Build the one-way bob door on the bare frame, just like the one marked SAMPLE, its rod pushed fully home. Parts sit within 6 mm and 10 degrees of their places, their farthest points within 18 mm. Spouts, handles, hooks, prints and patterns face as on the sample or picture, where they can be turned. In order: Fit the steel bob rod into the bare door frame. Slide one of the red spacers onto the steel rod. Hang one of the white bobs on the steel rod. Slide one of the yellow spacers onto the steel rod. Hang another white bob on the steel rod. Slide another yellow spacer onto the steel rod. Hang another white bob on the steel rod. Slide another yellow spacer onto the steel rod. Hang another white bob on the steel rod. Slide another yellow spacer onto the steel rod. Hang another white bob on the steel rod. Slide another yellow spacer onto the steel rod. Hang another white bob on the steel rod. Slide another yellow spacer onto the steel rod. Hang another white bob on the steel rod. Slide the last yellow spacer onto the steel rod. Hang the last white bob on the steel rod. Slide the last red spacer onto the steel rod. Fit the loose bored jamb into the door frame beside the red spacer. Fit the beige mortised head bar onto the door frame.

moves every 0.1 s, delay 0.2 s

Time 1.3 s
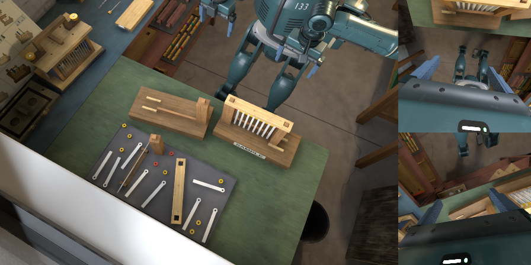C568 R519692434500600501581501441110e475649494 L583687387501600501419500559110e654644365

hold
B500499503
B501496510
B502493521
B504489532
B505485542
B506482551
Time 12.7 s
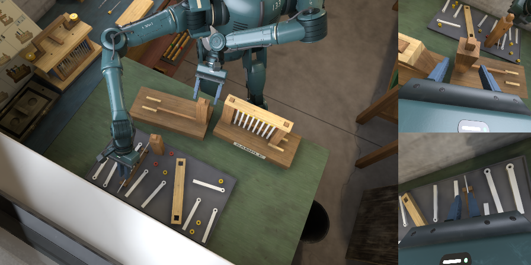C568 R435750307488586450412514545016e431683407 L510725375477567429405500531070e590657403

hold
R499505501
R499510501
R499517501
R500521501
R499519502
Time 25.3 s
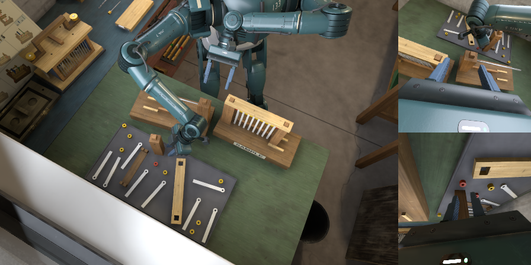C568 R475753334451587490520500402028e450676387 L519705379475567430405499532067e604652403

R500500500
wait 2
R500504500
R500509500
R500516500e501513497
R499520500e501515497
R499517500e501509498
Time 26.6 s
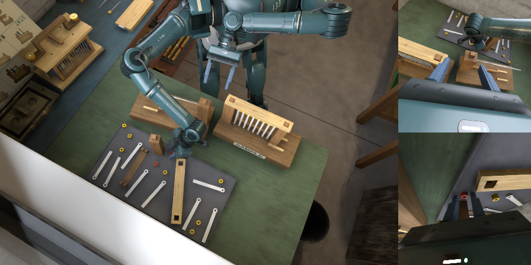C568 R475762334451587490520500402028e451681385 L519705379475567430405499532067e604652403

R500500500500500500500
hold
hold
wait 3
R502496500
R506490499500500499500
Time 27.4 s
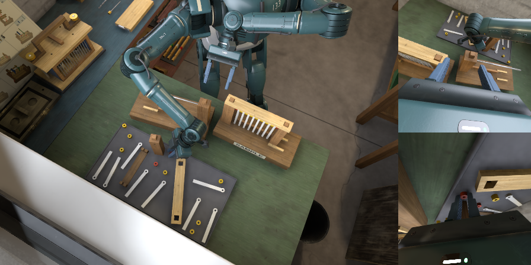C568 R475762334451587490521500402015e451681385 L519705379475567430405499532067e604652403

R513482498500501495500
R519477498500502491500
R523475499499504488500
R523476502499504485500
R513478508499504482500
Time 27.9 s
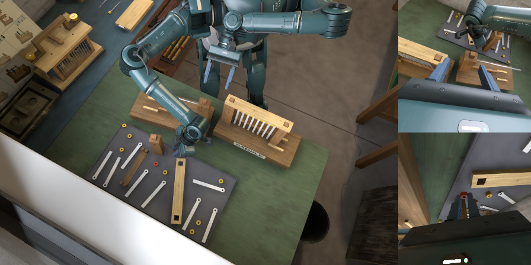C568 R481754333459591490519498402015e450679386 L519705379475567430405499532067e604652403

R500481516499505482500
R489483523499505482500
R482484527499504482500
R478484529499504481500
R477484530499505482500
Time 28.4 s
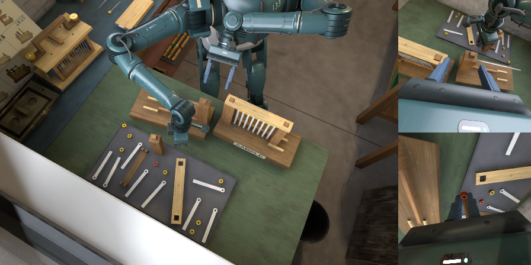C568 R483743341490599491508491401015e438678397 L519705379475567430405499532067e604652403

R478483529500505482500
R478483529500504482500
R477483529499504482500
R477483529499505482500
R478482529500505482500e497523544
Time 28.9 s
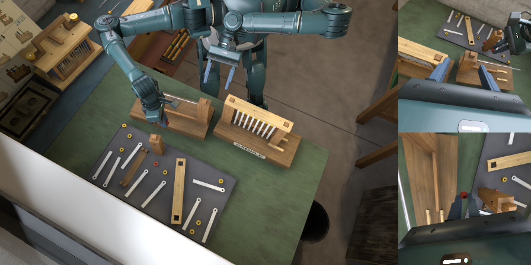C568 R471733357523597488496489401015e423688426 L519705379475567430405499532067e604652403

R478482529500504482500e501526540
R478483529499504482500e504524538
R477482529499504482500e506521535
R477481528499504482500
R478483527500504482500
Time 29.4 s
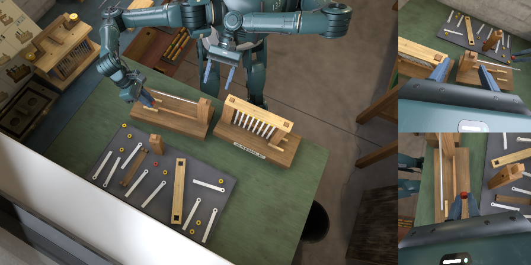C568 R458723372553583483483491402015e421701451 L519705379475567430405499532067e604652403

R483491522500505482500
R490500516499505482500
R498509509499504484500e509517514
R503515503499503487500e508516510
R505515499500502491500e506511506
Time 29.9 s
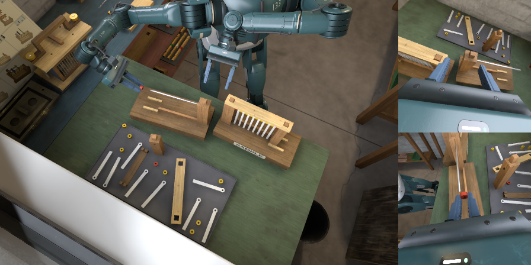C568 R449718384576560476472497404015e426710465 L519705379475567430405499532067e604652403

R504511499500501494500
R502506499
hold
hold
R500500500
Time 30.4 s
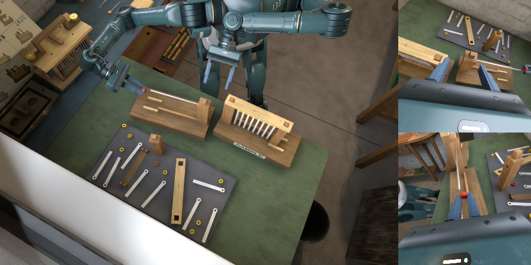C568 R451724384582550474470500405015e428715469 L519705379475567430405499532067e604652403

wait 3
R504501502
R508502504
R510502503
R510501502
R511501500
R511500497
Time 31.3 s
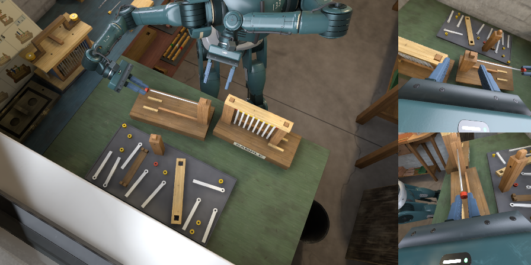C568 R454724385582550474469500405015e429715470 L519705379475567430405499532067e604652403

R516500495
R519500493500500500500
R517500494e500503497
R513500496
R507500497
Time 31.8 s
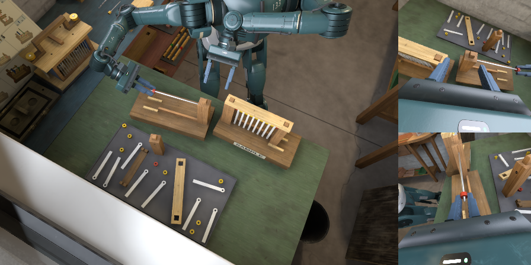C568 R461724384582550474469500405015e429715470 L519705379475567430405499532067e604652403

hold
hold
hold
R500500500500500500513
hold
hold
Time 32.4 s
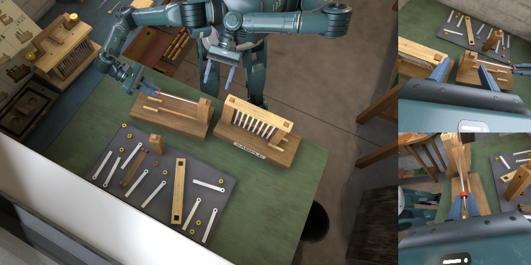C568 R465724382582550474470500405015e429716469 L519705379475567430405499532067e604652403

hold
R497499501
R494497502
R488493504500499501500
R482489506499497503500
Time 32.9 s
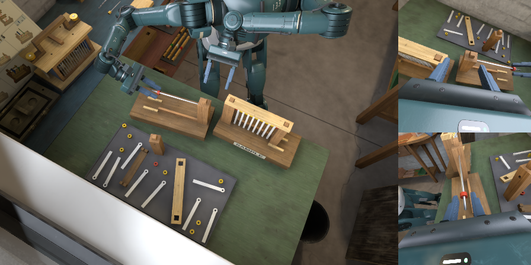C568 R465724382582550474470500405028e429716469 L519705379475567430405499532067e604652403

R480488503498495506500
R482488497497492509500
R489489487496490511500
R498492476495489513500e488485466
R505494468495488513500
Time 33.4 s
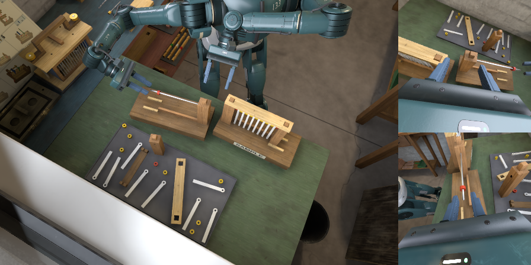C568 R456719384580556478477495403028e426712466 L519705379475567430405499532067e604652403

R507495465496488513500
R508496464496488513500
R508496464495488513500
R508495464495489513500
R508495464496488513500
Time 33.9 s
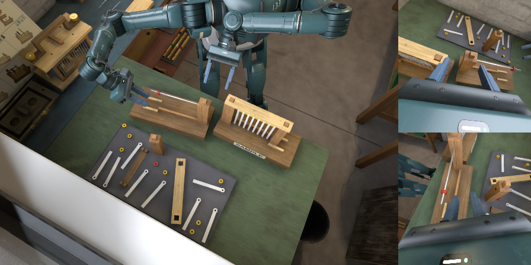C568 R458715367568573490502484401028e421699445 L519705379475567430405499532067e604652403

R507495463496488513500
R507495463496488513500
R507495464496488513500
R507495464497488513500
R507495463497488513500e524473460
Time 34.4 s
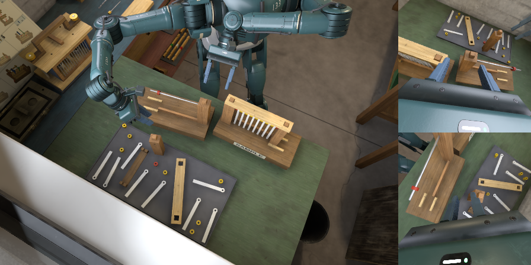C568 R462713347550587498529480406028e424684421 L519705379475567430405499532067e604652403

R507494463496488513500
R506493463496488513500
R506494463497488513500
R506494462497488513500
R506494462497487513500
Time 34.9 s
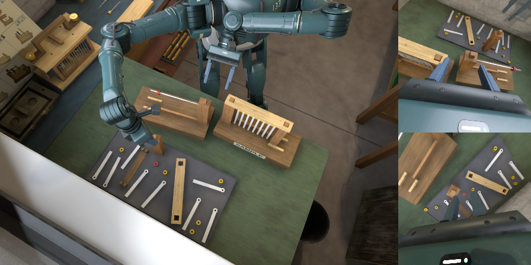C568 R466710327528596502555485418028e438671400 L519705379475567430405499532067e604652403

R506498465497488513500
R505505470498490511500
R503517477498493508500
R502531485499496505500
R500542492499498503500
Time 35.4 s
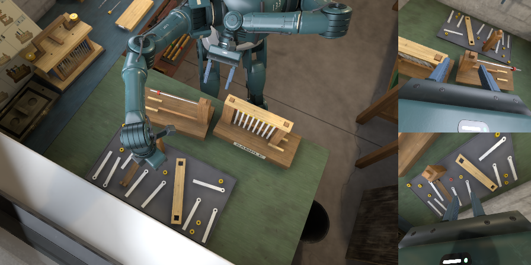C568 R469709308505600501574497433028e461666382 L519705379475567430405499532067e604652403

R500549497
R500552499
R500553500e495518498
R500549500
R500544500
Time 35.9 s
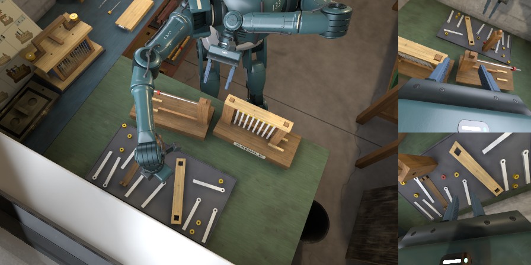C568 R470731304500600500577500436028e462675379 L519705379475567430405499532067e604652403

R500534500
R500522499
R500511499
R500504500
R500501500
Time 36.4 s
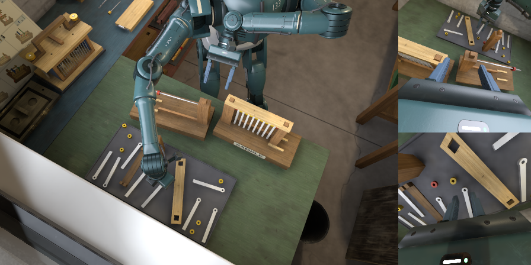C568 R470752304500600500577500436028e462684378 L519705379475567430405499532067e604652403

hold
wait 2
R500504500
R500509500
R500516500
R501521500
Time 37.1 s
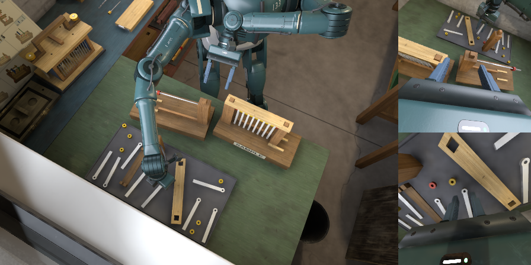C568 R470754304500600500577500436028e462685378 L519705379475567430405499532067e604652403

R501519501
R500512500
R499505500
R500502500
hold
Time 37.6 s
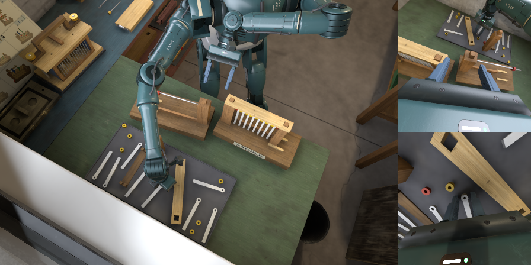C568 R470763304500600500577500436028e463689377 L519705379475567430405499532067e604652403

R500500500500500500472
hold
R500500500
hold
hold
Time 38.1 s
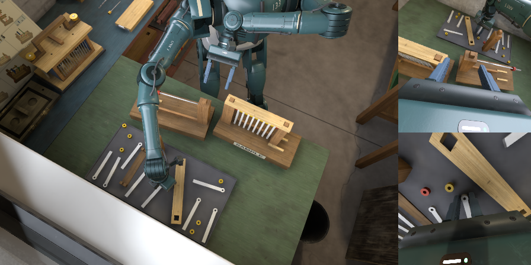C568 R470763304500600500577500436017e463689377 L519705379475567430405499532067e604652403

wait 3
R500495501
R499488502500501499500
R499478506501503497500
R500469510503505494500
R499462515504508491500
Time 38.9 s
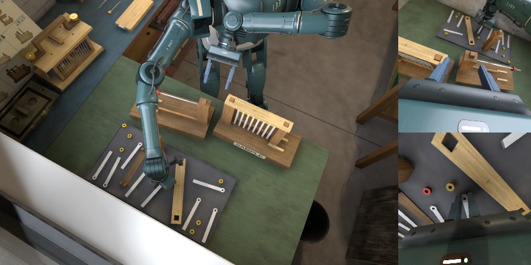C568 R470761305501600500577500436015e462688378 L519705379475567430405499532067e604652403

R498459519505511488500
R497458522505512487500
R498459522506512486500
R498459522506512486500
R498459522506512487500e481490519
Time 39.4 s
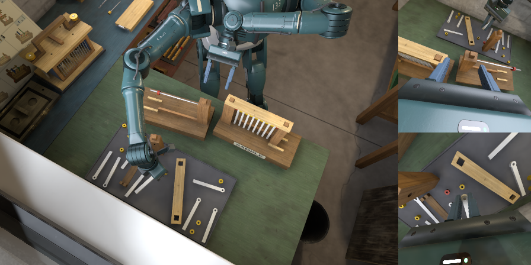C568 R469741313518598505564492424015e451680385 L519705379475567430405499532067e604652403

R498460522506512486500e482490520
R497462523505512486500
R495469527505511485500
R494477532505510485500
R492487536504510485500
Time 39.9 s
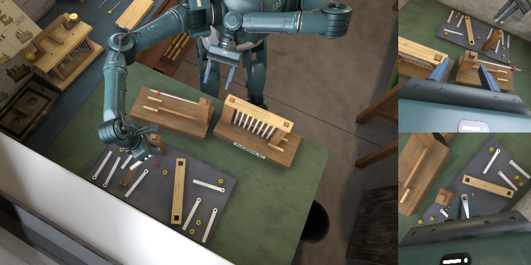C568 R468719325544590507542487410015e440676396 L519705379475567430405499532067e604652403

R490494540504511484500
R489497542504511484500
R489498542504510484500
R489499543504510484500
R488499543504510484500
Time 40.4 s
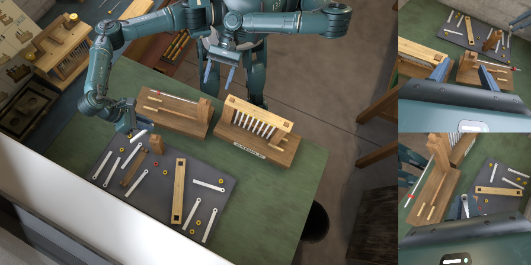C568 R463712345568573502518486403015e425684419 L519705379475567430405499532067e604652403

R488499542503509484500e495525550
R488499542503508484500
R488498542502508483500
R487498542501508483500
R487498541501508483500
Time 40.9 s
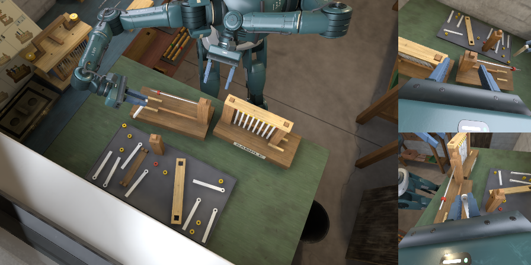C568 R456711368586550491496490401015e421697446 L519705379475567430405499532067e604652403

R488499540501507483500e514522542
R491504535501507483500
R495510527501508483500
R500516515501507485500
R503519506500506487500
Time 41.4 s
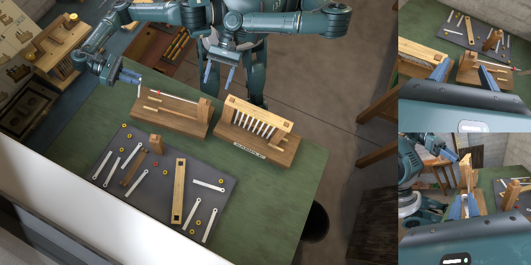C568 R450711389595520477478496403015e427708471 L519705379475567430405499532067e604652403

R504517501500504491500
R503511499501502495500
R502506499
R500503499500501500500
hold
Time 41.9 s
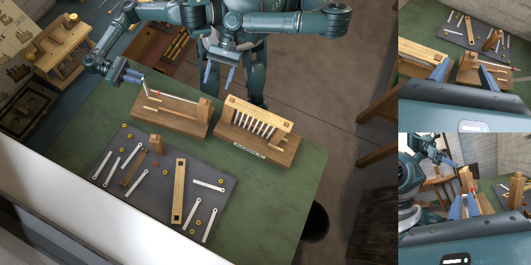C568 R451718394595500468468503405015e433715479 L519705379475567430405499532067e604652403

R500500500500500500500
hold
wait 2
R503501495
R506502489
R508503483
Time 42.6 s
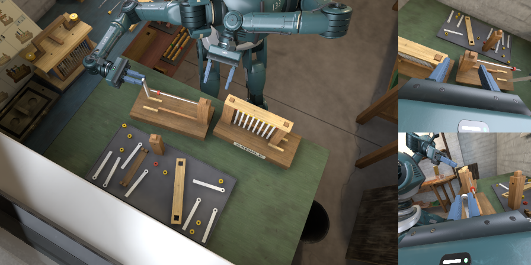C568 R451719393595500467467503406015e433716479 L519705379475567430405499532067e604652403

R509505481
R508507487
R507507493
R508505496e502506499
R511502496
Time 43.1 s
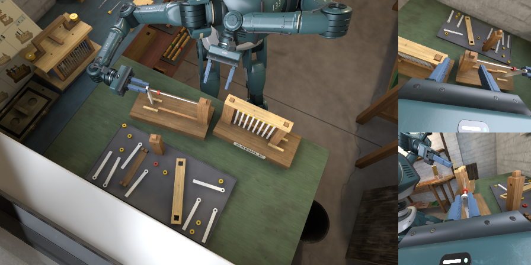C568 R456722386595500468468503405015e431716474 L519705379475567430405499532067e604652403

R517500495
R521499493
R520499494
R515500495
R507500497
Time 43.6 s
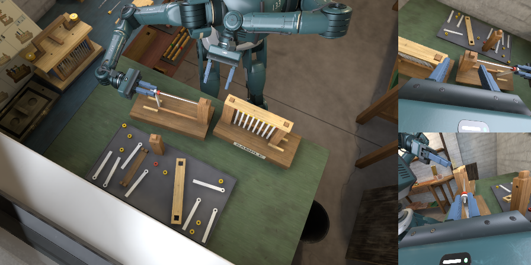C568 R464723383595500468468503405015e431718474 L519705379475567430405499532067e604652403

hold
hold
R500500500499500500513
hold
hold
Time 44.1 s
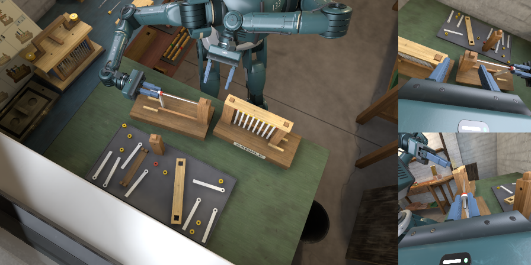C568 R467723382595500468468503405015e431718473 L519705379475567430405499532067e604652403

hold
R500500501
R496500502
R491499503501500500500
R484498506502499503500
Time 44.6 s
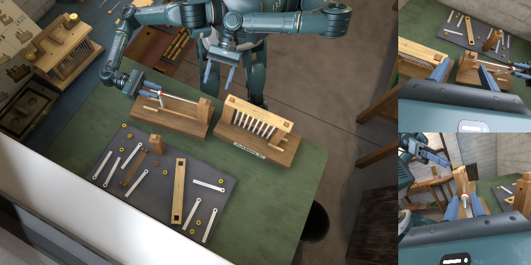C568 R467723382595500468468502405028e431718473 L519705379475567430405499532067e604652403

R479498507503498506500
R478499506505497510500
R479500502506496513500
R483505496507496515500
R486511490508496516500e489484480
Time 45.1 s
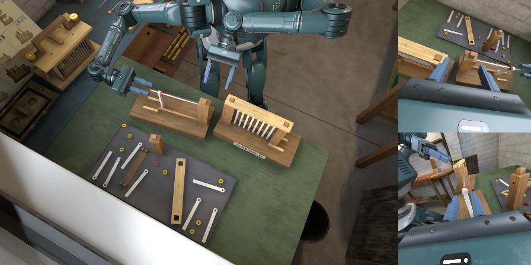C568 R457722385595513471470505405028e429713473 L519705379475567430405499532067e604652403

R488516485508496517500
R489519482507496518500
R490520481507497518500
R490519481506498518500
R489519481505499518500
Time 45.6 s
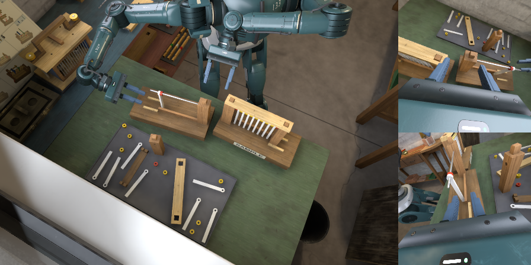C568 R450729378588545482476510403028e423704462 L519705379475567430405499532067e604652403

R488519481505499518500
R488519480505500519500
R488519480504500519500
R487519481503500519500
R487518481502501519500
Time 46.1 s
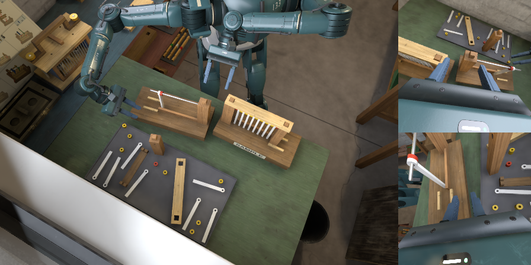C568 R443740367567573490474510404028e420696448 L519705379475567430405499532067e604652403

R487517480502502519500
R487517480501502518500
R488515482500502517500
R489513485500501515500
R493508489500501510500
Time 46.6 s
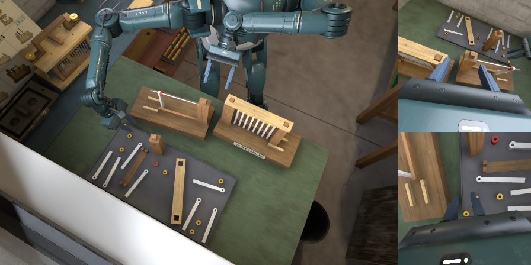C568 R436750357538592492470504405028e421691437 L519705379475567430405499532067e604652403

R496505494501501506500
R498503497
R499501499500500501500
hold
hold
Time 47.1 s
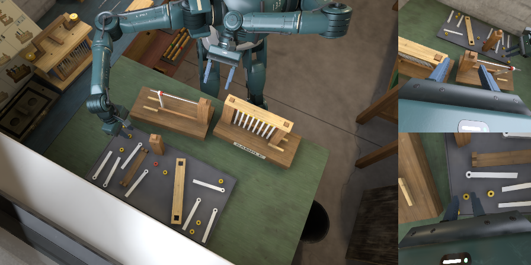C568 R433753353525596492469501405028e421689432 L519705379475567430405499532067e604652403

hold
R500504500
R499509500
R499516500
R499520500
R499517499
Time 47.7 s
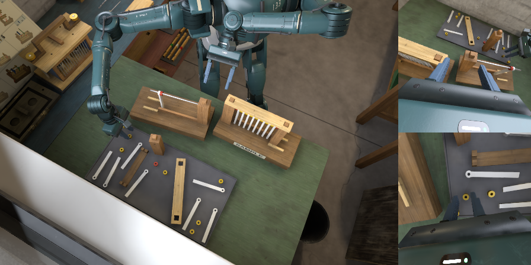C568 R433756353525596492469500405028e421689432 L519705379475567430405499532067e604652403

R499511499
R499506500
hold
R500500500
R500499500500500501472
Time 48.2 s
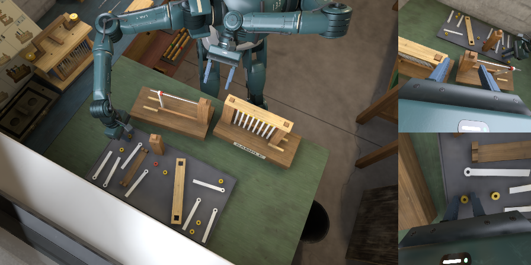C568 R433762353525596492469500405028e422689430 L519705379475567430405499532067e604652403

R500500500
hold
hold
hold
hold
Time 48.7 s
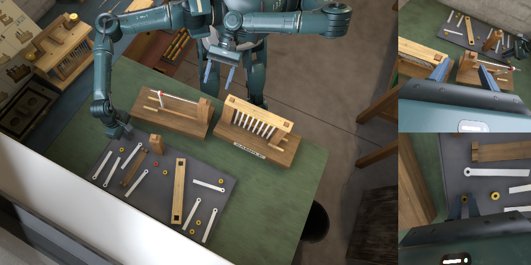C568 R433762352524597492469500405015e422689430 L519705379475567430405499532067e604652403

R501496500500500499500
R501491501
R502485503498500496500
R504481506497500492500e499506515
R506481509496500488500
R507483511495500485500
R508486512495500484500
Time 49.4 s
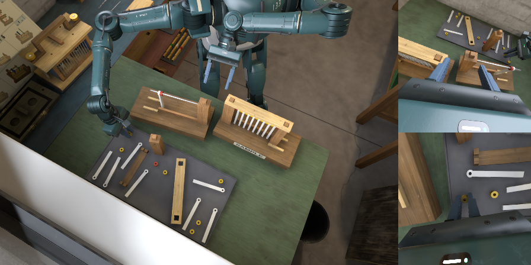C568 R434756354530595490469500405015e421690434 L519705379475567430405499532067e604652403

R509486512494499483500
R509486513494499483500
R508487513494500483500
R508487513495500483500
R507486513495500482500e502512516
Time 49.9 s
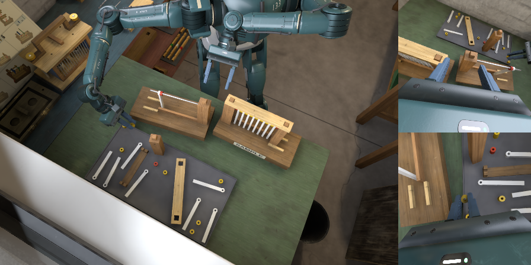C568 R438748360557580481469499405015e420694445 L519705379475567430405499532067e604652403

R507485513494500482500
R507485514494500483500
R507486514494499483500
R507486513494499483500
R507485513494500483500
